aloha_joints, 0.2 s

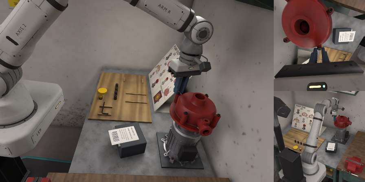R joints -10 36 78 0 67 75, 670 102 290, -1 0 -100, -91 -42 1, 13. Torso joints 476. Base. Camera 507 -429 637, 1 82 -58, 99 7 11
[-0.167, 0.627, 1.357, -0.003, 1.164, 1.304, 0.12, 0.476, 0.000, 0.000, 0.000]

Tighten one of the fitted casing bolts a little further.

[-0.165, 0.619, 1.368, -0.002, 1.152, 1.268, 0.21, 0.476, 0.000, 0.000, 0.000]
